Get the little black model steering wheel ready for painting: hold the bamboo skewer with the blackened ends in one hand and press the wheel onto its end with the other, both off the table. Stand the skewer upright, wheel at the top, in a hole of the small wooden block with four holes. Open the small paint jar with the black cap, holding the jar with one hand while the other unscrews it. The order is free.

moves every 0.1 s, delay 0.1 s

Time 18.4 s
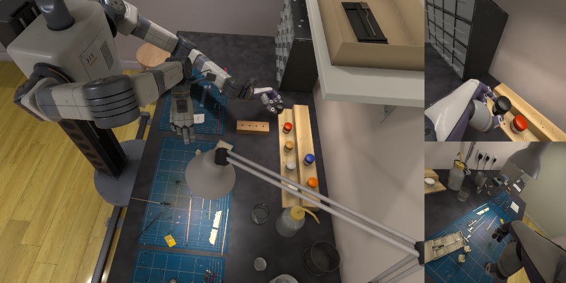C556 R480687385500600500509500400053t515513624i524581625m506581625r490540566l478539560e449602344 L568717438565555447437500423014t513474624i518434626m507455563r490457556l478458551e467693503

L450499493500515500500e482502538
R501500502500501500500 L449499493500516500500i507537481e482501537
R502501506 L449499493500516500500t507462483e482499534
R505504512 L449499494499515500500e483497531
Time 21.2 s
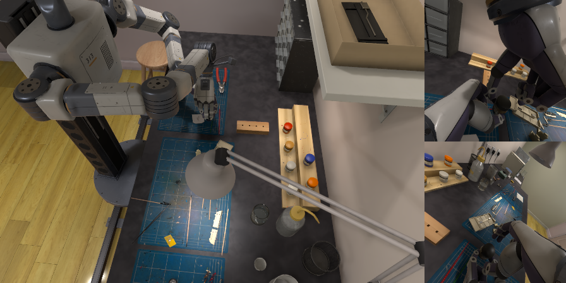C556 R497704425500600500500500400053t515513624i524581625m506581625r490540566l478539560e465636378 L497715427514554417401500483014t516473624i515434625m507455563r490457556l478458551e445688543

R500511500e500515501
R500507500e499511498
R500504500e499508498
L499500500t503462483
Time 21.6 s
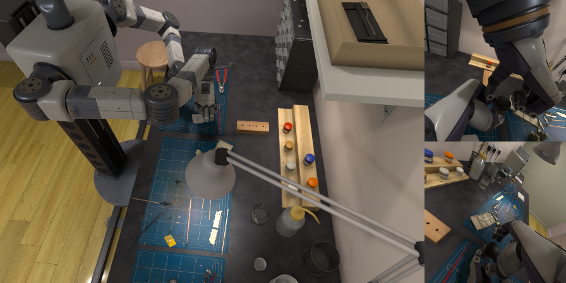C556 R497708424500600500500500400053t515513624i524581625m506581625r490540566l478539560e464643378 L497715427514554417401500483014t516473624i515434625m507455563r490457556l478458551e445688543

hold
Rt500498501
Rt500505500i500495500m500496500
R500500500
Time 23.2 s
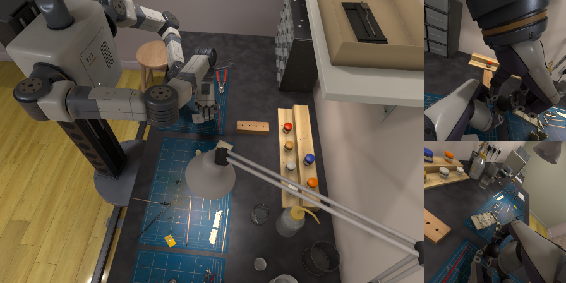C556 R497709424500600500500500400030t515525624i524569625m506570625r490540566l478539559e464644377 L497715427514554417401500483014t515473624i515434625m507455563r490457556l478458551e445688543

Rr500500497l501501497
Rt504537484i497479493m499480492r500500497
Rl501500498
Rr500500497l500500498
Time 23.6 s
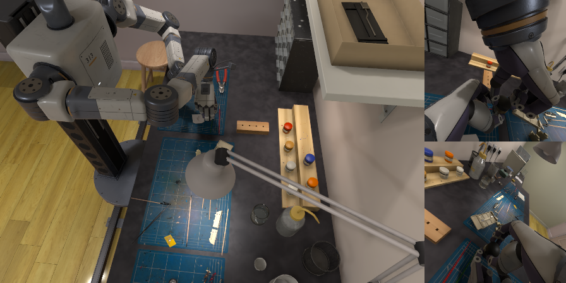C556 R497709424500600500500500400027t515527624i525569625m506569625r490540562l479540556e464644378 L497715427514554417401500483014t515473624i515434625m507455563r490457556l478458551e445688543

hold
R500500500500495500500r500501497l500500498e500502497
R500500500500486500500e500505493 L500500500500501500500
R500500500500473500500r500501498l500501498e499503484 L501500500500502500500
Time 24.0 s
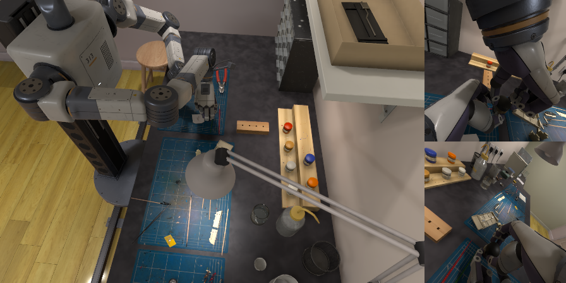C556 R497709425500600500505500400027t516527624i524569625m505569624r490540559l479540553e464644377 L497715427514554417401500484014t516473624i515434625m507455563r490457556l478458551e445688543

R500499499500462500500e498503476 L501499500500503500500
R500499499500453500500e497499469 L500500500500504500500
R500500500500448499500t501537484m501482493r500501499l500501499 L500500500500504500500
R500500500500444499500 L501500501500504500500
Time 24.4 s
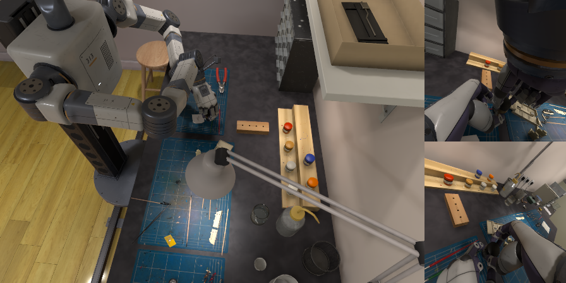C556 R497709424499600500559501419027t517527624i524569625m505568624r490541557l478541552e464645368 L497715427510554417401500488013t516473624i515434625m507455563r490457556l478458551e446687544

R500499499500444500500 L501500500500505500500
R501499499500443500500r499501499 L500499500500505500500
R501500499500443500500 L500500500500504500500t502462483
R500500499500444500500e482490457 L500500500500504500500
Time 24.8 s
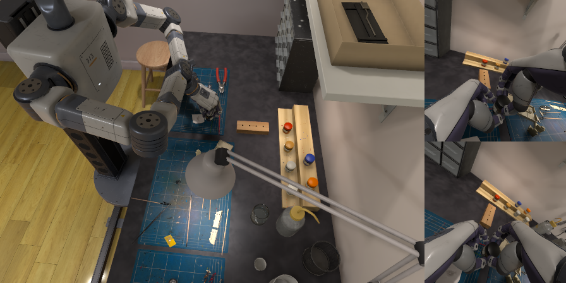C556 R497708425499600500599500488027t514527624i524568625m506569625r490542556l478542551e460640350 L497715427505555416400500494013t516473624i515434625m507455563r490457556l478458551e447684545

R500500499501445500500 L500499500500505500500
R501500500501450500500e486483475 L500499501500504500500
R502500499501459500500 L500500500500503500500
R502499499501467500500 L501499500500503499500
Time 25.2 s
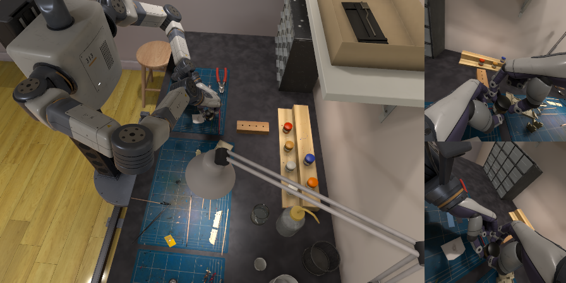C556 R497708424500600499580501560027t514527624i524568625m506569625r490542556l478542551e453635335 L497715427500555416400500500013t515473624i515434625m507455563r490457556l478458551e448682546

R502500499501470501500
R502500500500470501500 L500500501500502500500
R502500500500470500500e501515500 L500500500500502500500
R502500501501471500500e499535496 L500500500500503500500
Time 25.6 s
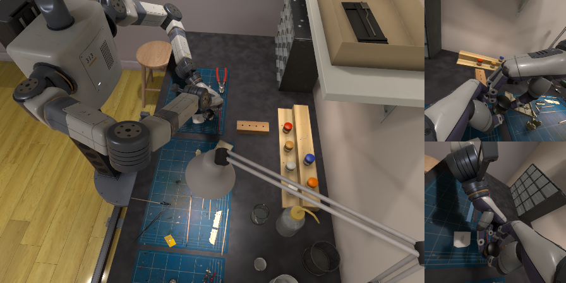C556 R497708424500600499546501589027t514527624i524568625m506569625r490542556l478542551e452630334 L497715427497554416400500503013t515473624i515434625m507455563r490457556l478458551e448680546

R502500500501470501500t505537484m499481492r500501500e499547499 L500500500500503500500
R502499500500464501500e502554510 L500500500500503500500
R502500500500457501500 L500500500500503500500
R501500500500450501500 L500500500500504500500
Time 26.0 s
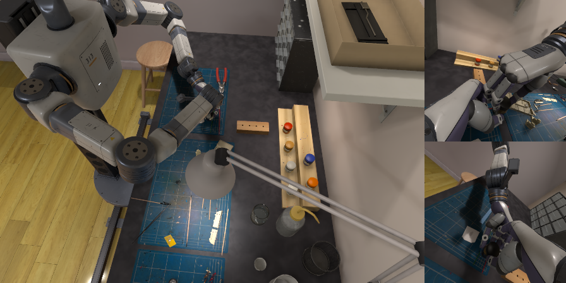C556 R497708424501600499499501600027t515527624i524568625m506569625r490543556l478542551e452647334 L497715427494555416400500507013t515473624i515434625m507455563r490457556l478458551e450679547

R501499501500445501500 L500499500500505500500
R501500501500443501500 L500500500500505500500
R501500501500443501500e519495557 L500500500500504500500
R500499501499443501500 L499500500500505500500
